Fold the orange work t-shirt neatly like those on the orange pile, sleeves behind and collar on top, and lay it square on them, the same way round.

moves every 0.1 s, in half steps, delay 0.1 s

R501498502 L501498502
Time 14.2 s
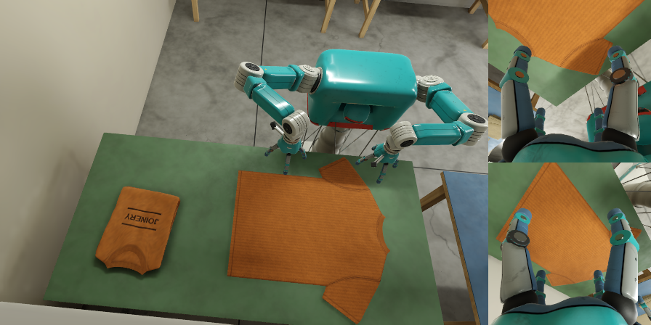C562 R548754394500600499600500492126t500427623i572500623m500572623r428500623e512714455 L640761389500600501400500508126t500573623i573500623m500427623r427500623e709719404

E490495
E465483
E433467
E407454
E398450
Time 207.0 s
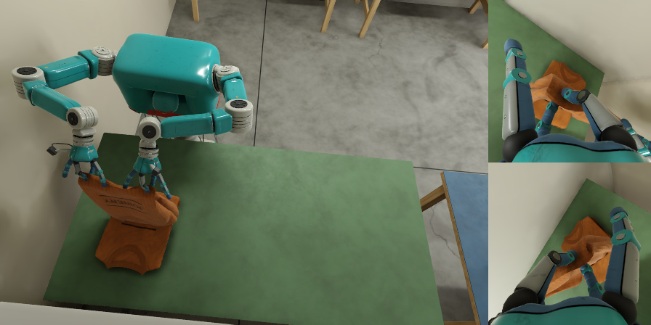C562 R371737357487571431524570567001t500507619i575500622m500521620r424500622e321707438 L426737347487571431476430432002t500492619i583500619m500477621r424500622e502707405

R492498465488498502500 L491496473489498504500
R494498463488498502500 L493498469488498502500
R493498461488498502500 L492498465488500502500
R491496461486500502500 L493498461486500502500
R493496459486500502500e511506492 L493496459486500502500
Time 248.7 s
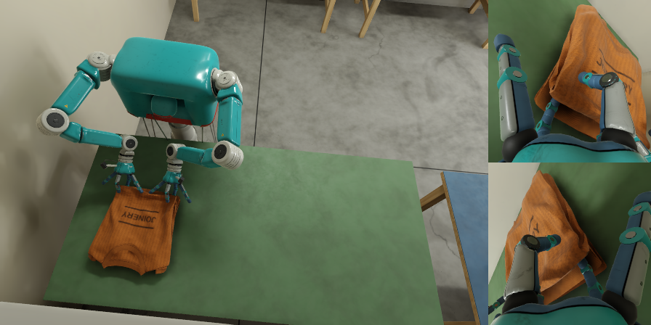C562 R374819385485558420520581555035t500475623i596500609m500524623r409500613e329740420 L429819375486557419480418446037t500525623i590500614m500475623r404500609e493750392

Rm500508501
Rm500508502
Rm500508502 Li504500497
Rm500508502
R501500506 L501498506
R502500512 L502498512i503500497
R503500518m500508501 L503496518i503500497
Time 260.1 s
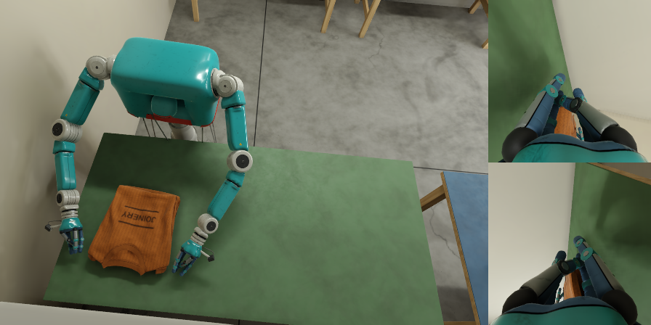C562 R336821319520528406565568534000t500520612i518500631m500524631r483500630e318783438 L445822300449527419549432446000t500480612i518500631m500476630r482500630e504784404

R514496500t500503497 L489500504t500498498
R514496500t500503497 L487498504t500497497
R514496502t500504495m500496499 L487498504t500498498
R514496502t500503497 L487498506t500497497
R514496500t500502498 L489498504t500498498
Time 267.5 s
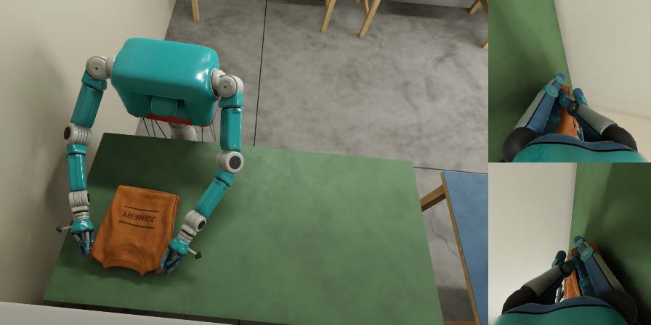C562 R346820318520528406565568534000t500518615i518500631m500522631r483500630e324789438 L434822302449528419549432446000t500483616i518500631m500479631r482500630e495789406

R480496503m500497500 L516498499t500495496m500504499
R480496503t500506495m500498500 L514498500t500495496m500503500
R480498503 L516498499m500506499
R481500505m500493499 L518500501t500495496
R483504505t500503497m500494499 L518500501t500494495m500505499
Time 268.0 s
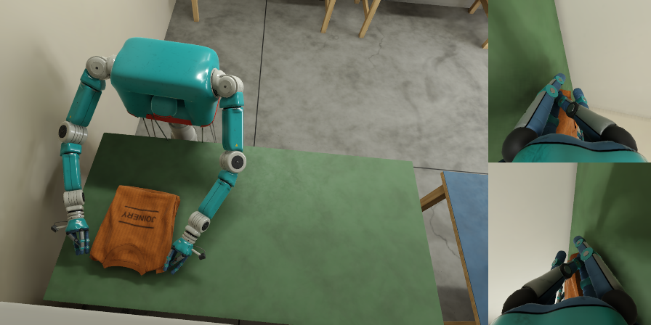C562 R341820318520528406565568534000t500520614i518500631m500527632r483500630e321786438 L438823301449528419549432446000t500481614i518500631m500474632r482500630e499788406

R482506503 L518500499m500505499
R484508503m500494498 L516502499m500505499
R485508505t500505496m500496499 L516502499t500497497m500504499
R489506504m500494498 L514498502
R492502501t500504496m500493498 L509498503
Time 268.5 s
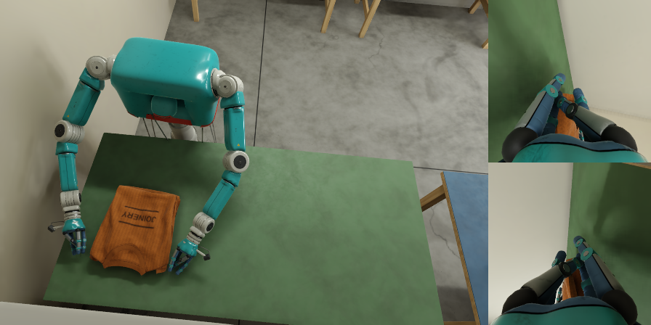C562 R337823319520528406565568534000t500520613i518500631m500525631r483500630e319783437 L442824301449528419549432446000t500479613i518500631m500474632r482500630e502787405

Rt500502498 L504500501t500499499
R498498502t500502498m500495499 Lm500504499
Rt500503497
hold
Rm500496499 Lm500504499
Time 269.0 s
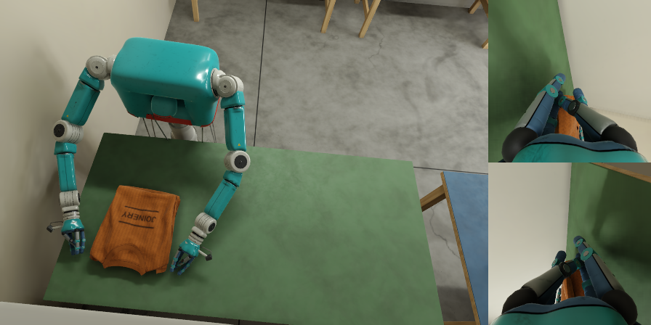C562 R336823319520528406565568534000t500520613i518500631m500524631r483500630e319783437 L443824301449528419549432446000t500480613i518500631m500475631r482500630e502786405

Rt500504496 L498496502
hold
R502498502t500504496
Rt500504495
Rt500503497m500496499
Rt500504495
Rt500502498
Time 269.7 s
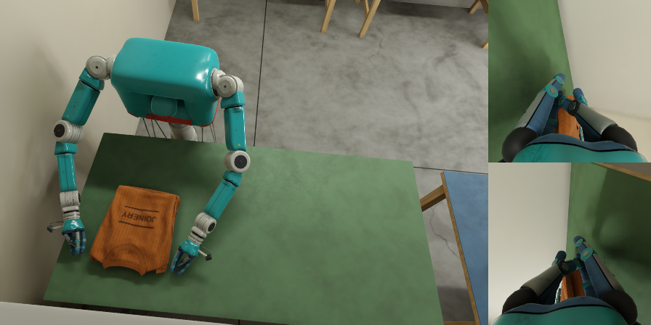C562 R336823319520528406565568534000t500520612i518500631m500524630r483500630e319783437 L443824301449528419549432446000t500480613i518500631m500476631r482500630e502787405

R502496502
R505498503 L498496502
R509498503 L494498503
R510498500 L493498505
R512500500 L491498506
R512500500 L489498506
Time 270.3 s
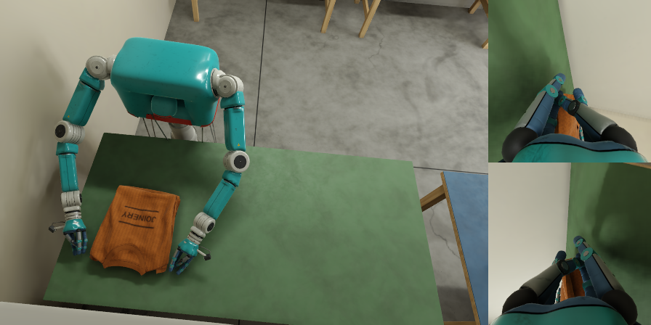C562 R338824319520528406565568534000t500520612i518500631m500524630r483500630e320784437 L442824301449528419549432446000t500480613i518500631m500476631r482500630e501788406

R513498502 L489498504
R514498502 L489498504
R516498499 L489496506
R514498500 L491498506
R514498502 L491498506
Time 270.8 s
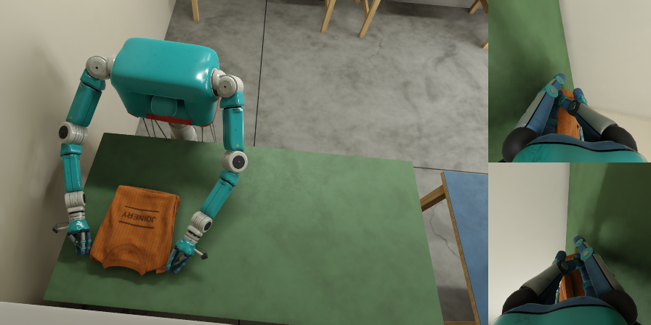C562 R342824318520528406565568534000t500520612i518500631m500524630r483500630e323787437 L438825302449528419549432446000t500480613i518500631m500476631r482500630e499789407

R514496502 L490496504
R514494500 L489494504
R514494500t500503497 L489494504t500498498m500504500
R516494501m500496500 L489494506
R515494504t500504497m500495500 L491496506t500497498
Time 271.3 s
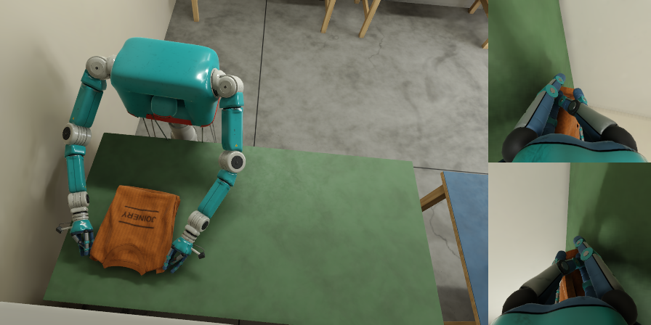C562 R346824318520528406565568534000t500520612i518500631m500524630r483500630e326789438 L436824303449528419549432446000t500480613i518500631m500475631r482500630e497791407

R515492504 L491494506
R514492502 L491494506m500504500
R514492502m500492498 L491494506m500504500
R514492502 L491494506t500496497
R516490501t500506495m500491499 L487492506m500508498
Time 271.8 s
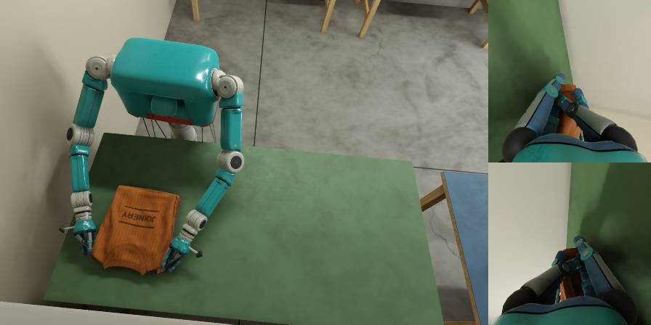C562 R349823318520528406565568534000t500520613i518500631m500522631r483500630e328792439 L434824303449528418549431446000t500481614i518500631m500475632r482500630e495792409

R518488501m500493500 L485488507500500502500m500510498
R521486503t500506495m500493499 L483486507m500510498
R523486502t500506495m500492499 L485490505
R524486500m500492498 L483490505t500496496m500509498e483508507
R522488500 L483488507t500495496m500510498e481510507
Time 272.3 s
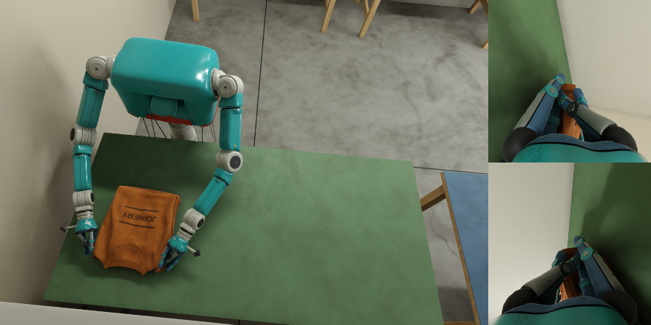C562 R352821319519528406565568534000t500517616i518500631m500521631r483500630e330794440 L431822304449528418549432446000t500482615i518500631m500479631r482500630e493794410

R520492501t500507494m500492498 L485492507t500494495m500510497e487506506
R514496502t500506495m500491498 L492496503t500492493m500511497e492504503
R506498501t500506495 Lt500494495m500511497
Rm500489497 L498496502t500494495m500512497
R502498502m500488497 Lt500493495
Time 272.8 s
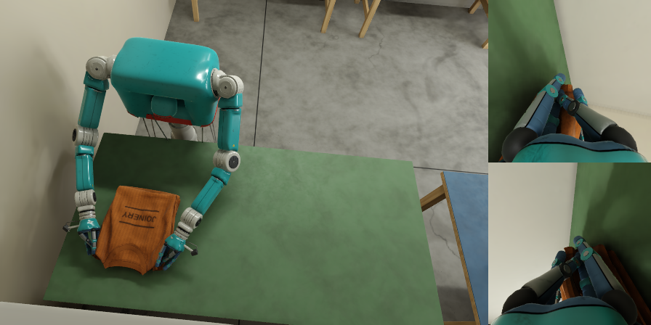C562 R354819318520528406565568534000t500518615i518500631m500522631r483500630e332795439 L429821305449528419549432446000t500482615i518500631m500478631r482500630e491795411

hold
Rm500487497 Lt500494495m500513497
Rm500486497 Lt500497497m500514496
R496500503 L504498499m500515496
R487504504t500507494 L512500498t500496497m500516496
R478506504m500487497 L520502497t500494496m500516496
R474506504m500486496 L522502496m500516495
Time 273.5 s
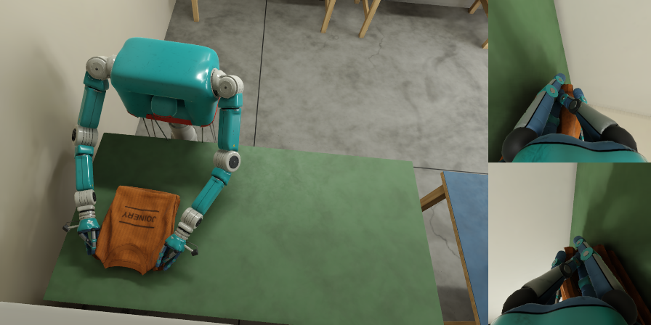C562 R353820319520527406566568534000t500517616i518500631m500522632r483500630e330794440 L431821304449528419550432446000t500483616i518500631m500479631r482500630e493794410

R472508505 L522500496t500495496m500516496
R477502506 L520498497m500508498
R477496506t500506495m500489497 L520498499m500504499
R479496506t500506495m500494499 L520496499m500502500
R477494506m500495499 L520494501t500495496m500503499
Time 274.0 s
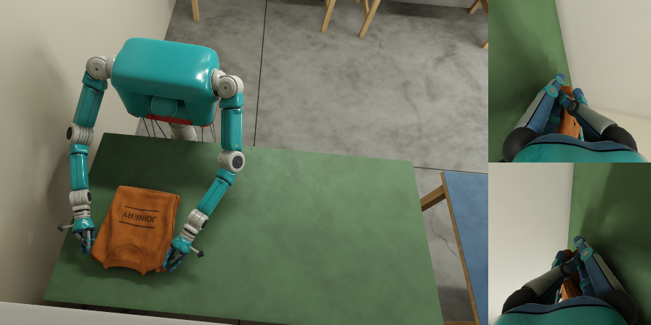C562 R346821320520528406565568534000t500518615i518500631m500522631r483500630e325792440 L436822303449528419550432446000t500483615i518500631m500477632r482500630e497793409

R479494506m500496499 L520494501
R479492508m500495499 L520494501t500496497m500504499
R479490508m500495499 L520490499m500504499
R479490508t500503498m500497499 L520488499m500503500
R481490507 L520490501t500496497
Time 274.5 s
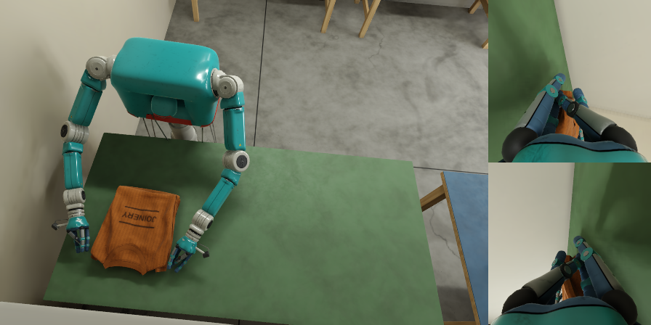C562 R340820321520528406565568534000t500520614i518500631m500525632r483500630e320790442 L442821303449528419550432446000t500481614i518500631m500475632r482500630e503792409

R485482509502500500500m500497499 L517484503502500500500
R491470510504502501500t500503497 L511470506504498497500
R496454511509504503500e488504512 L508452509507498495500m500506499
R498440514513504502500m500496499e483494509 L506440513511496494500
R499428516515506504500t500501499 L509428515515494491500
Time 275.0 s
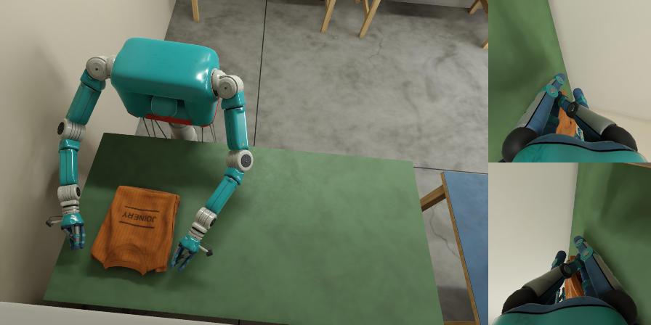C562 R338813323518533407565567536000t500520613i518500631m500525631r483500630e316789444 L445813304451532419548433444000t500481614i518500631m500473632r482500630e506793410

R500426522519506505500 L507422519517494491500t500497497m500504499e516482489
R502428524519504505500t500502498 L506424523516494487500e518474485
R504436526520502509500t500502498 L505436528514498485500t500498498m500503499
R507446527521498515500 L499444529513502482500t500495496
R511448529519494519500t500503497 L497448531512506476500
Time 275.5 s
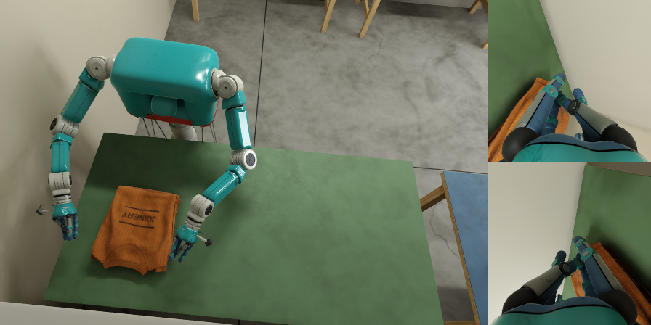C562 R338796329512549414563564545000t500520613i518500631m500524631r483500630e310782443 L447796309458549423543436436000t500481614i518500631m500475632r482500630e510786406

R515452530520490521500t500503498 L492452534511508472500m500503499
R520454533520490523500 L490454538511510472500t500498498m500504499
R526454534520490523500 L485454541509510472500m500504499
R532456535520490523500t500502498 L481456546509510472500t500498498m500504499
R535460537518490523500t500502497 L476460549511510472500t500497497
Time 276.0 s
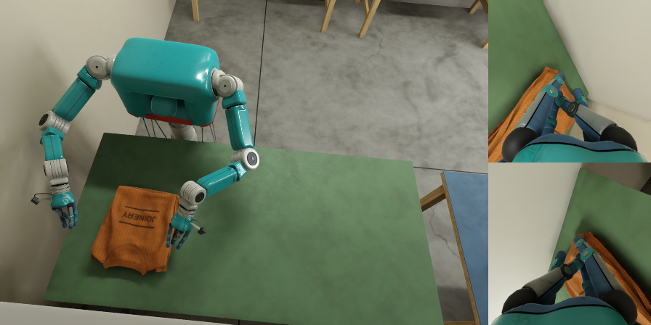C562 R343784338507566425545565561000t500520613i518500631m500525631r483500630e308770438 L444784319467565432521435427000t500480613i518500631m500475631r482500630e510775400

R539464538518490523500 L472464549511510472500
R543468539520490523500t500501499 L468468552509508472500
R550472542520490523500t500502498 L465472557509508472500t500497497
R550478542520490521500 L465478557509510472500t500497496
R547484539517492519500 L465484555510510474500t500496496e469460485
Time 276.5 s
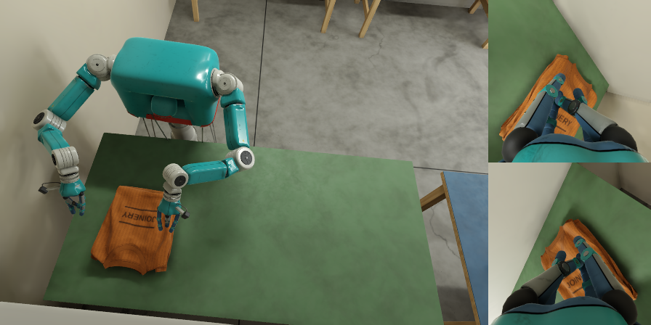C562 R354776348497579438526560576000t500520613i518500631m500525631r483500630e312760431 L436776333481578441498439421000t500479612i518500631m500475631r482500630e502765395

R540488534513494516500 L469490546509506480500t500495495e478460488
R533492527510494512500 L478492536506504485500t500497498e482466491
R521496517508496509500 L486496525505504491500t500498498e489476494
R509496507
Rt500503498 L500498502t500497497
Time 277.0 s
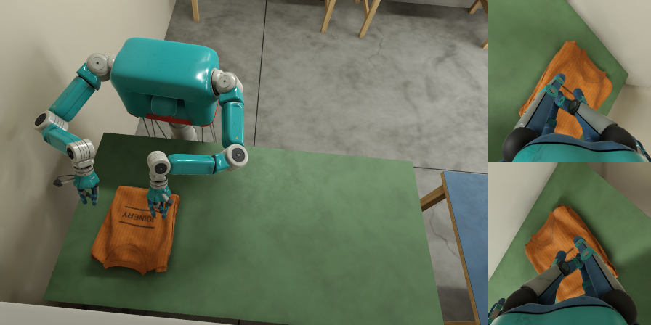C562 R363775355490584446515555583000t500520613i518500631m500525631r483500630e317757427 L430775343490584446485445418000t500479612i518500631m500475631r482500630e498757393

Rt500502498 L500496500500500500500t500498498
hold
R501496508t500502498 L501496508
R505496515 L503496516e508492499
R509494527 L505494528t500497497e516488499
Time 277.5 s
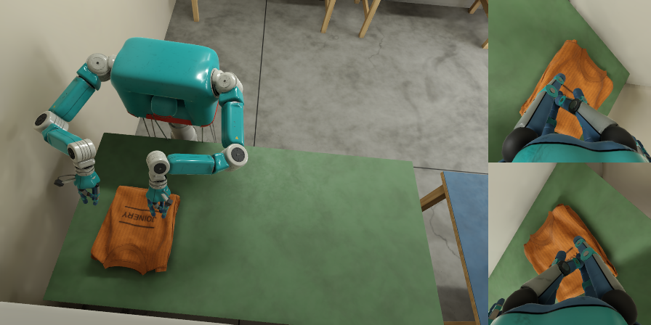C562 R363775356490584446515554583000t500520613i518500631m500525631r483500630e317757427 L430775343490584447485446417000t500479612i518500631m500475631r482500630e499757393

R511494539t500503498 L504492538e516490499
R512494547t500502498e487496508 L506494548e518490499
R515492552e483484507 L505492554e520486501
R517490554e481474507 L507490556e518474499
R518492556e483472507 L508492558e520472499
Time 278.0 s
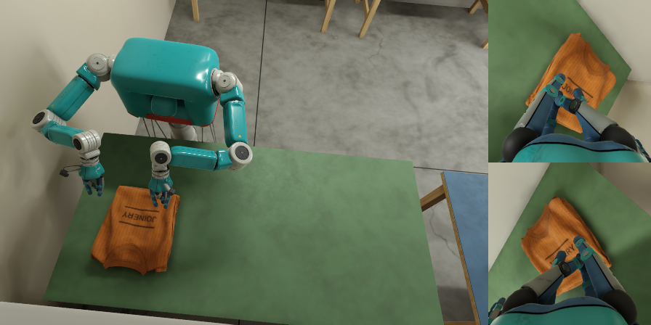C562 R366773367490584446515555582000t500520613i518500631m500525631r483500630e313754429 L431773355490584446485445418000t500479612i518500631m500475631r482500630e504753393

R518492556e485470507 L508492558e518472499
R516492556e487468506 L506494558e514470500
R515492554e489466504 L506492558e514468502
R516492556e494466503 L508492558e508468501
R517492552e492462503 L507492554e508462501
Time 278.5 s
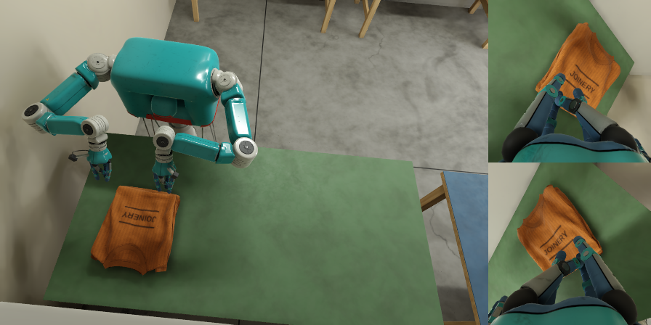C562 R371772381490584446515555582000t500520613i518500631m500525631r483500630e309745431 L433772370490584446485445418000t500479612i518500631m500475631r482500630e508744393

R514492548e496462503 L506492550e504462501
R511492541t500503498e498466502 L505494542e502466502
R509494531e500474500 L503496532e500472500
R507496519e502484500 L501496520
Rt500502498
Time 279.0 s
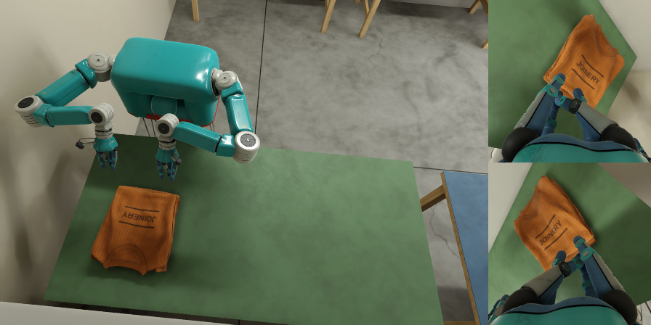C562 R374771392490584446515555582000t500520613i518500631m500525631r483500630e309737431 L435771381490584446485445418000t500479612i518500631m500475631r482500630e509736393

R501498504t500501499 L500496502
hold
Rt500502498
Lt500502501i503500500m500501499r497500500
Lt500523514i517500501m500487500r483500501
Lt500550520i536500499m500468498r463500499
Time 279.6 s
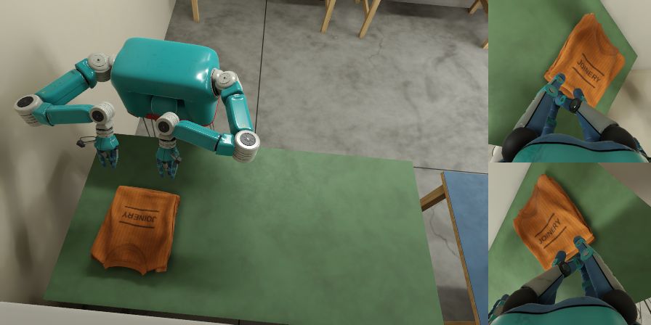C562 R374771392491584446515555582000t500520613i518500631m500525631r483500630e309737431 L435771381490584446485446418000t500484615i521500631m500474630r479500631e509736393

Lt500574514i548500494m500456494r452500494
Lt500574499i542500491m500461491r458500491
Lm500476493r474500492
Li513500495r487500495
hold
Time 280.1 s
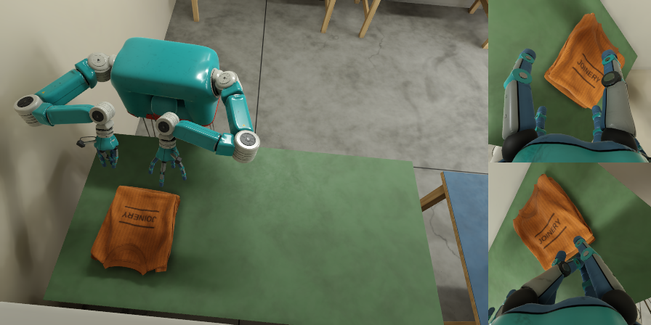C562 R374771392491584446515555582000t500520613i518500631m500525631r483500630e309737431 L435771381490584446485446418126t500571625i571500624m500428624r430500624e509736393

Lt500501498
Rt500498502i503500500m500499500r497500501 Lt500500499
Rt500476514i517500502m500513501r483500502
Rt500449519i537500499m500532498r464500499
Rt500425513i548500494m500544494r453500494
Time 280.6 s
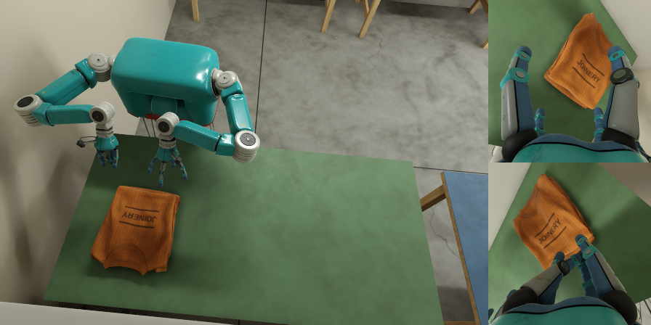C562 R374771392491584446515555582022t500499626i532500633m500535632r469500632e309737431 L435771381490584446485446418126t500573623i572500623m500427623r428500623e509736393

Rt500431499i541500490m500539491r458500491
Rt500456493i528500491m500524492
Rt500476491i516500493
Rt500488494i509500495m500504498
Ri506500496
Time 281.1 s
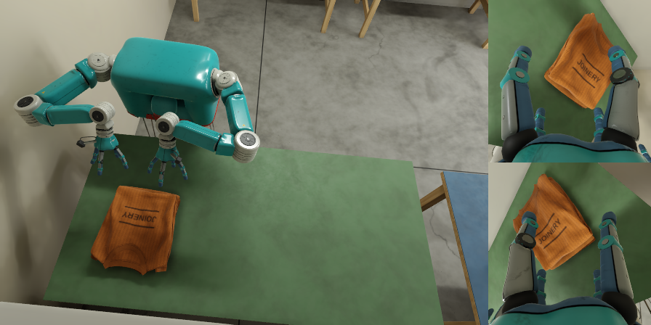C562 R374771392491584446515555582126t500429624i568500627m500572623r428500623e309737431 L435771381490584446485446418126t500573623i572500623m500427623r428500623e509736393

Rt500498499i505500497
Ri505500497
Ri505500497
Ri505500497
Ri505500497
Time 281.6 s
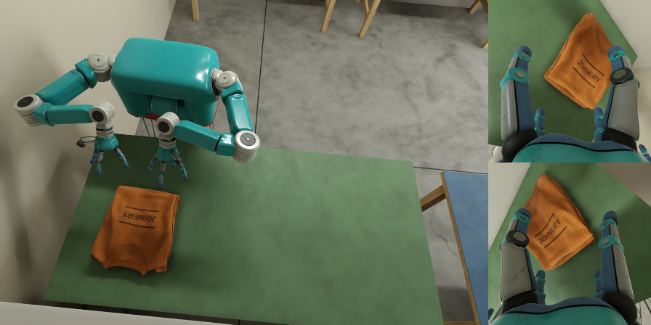C562 R374771392491584446515555582126t500427623i568500626m500573623r427500623e309737431 L435771381490584446485446418126t500573623i572500623m500427623r428500623e509736393

Ri504500497
Ri504500497
Ri504500497
Ri504500497
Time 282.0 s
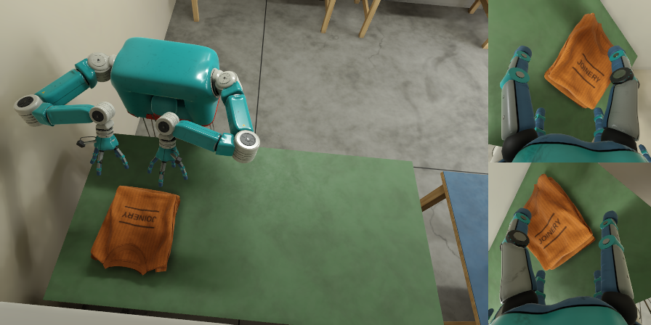C562 R374771392491584446515555582126t500427623i568500626m500573623r427500623e309737431 L435771381490584446485446418126t500573623i572500623m500427623r428500623e509736393

Ri505500497
Ri505500497
Ri505500497
Ri504500497
Ri504500497
Ri504500497
Ri504500497
Ri504500497
Ri505500497
Ri505500497
Ri505500497
Ri504500497
Ri504500497
Ri504500497
Ri504500497
Ri505500497
Ri505500497
Ri505500497
Ri504500497
Ri504500497
Ri504500497
done
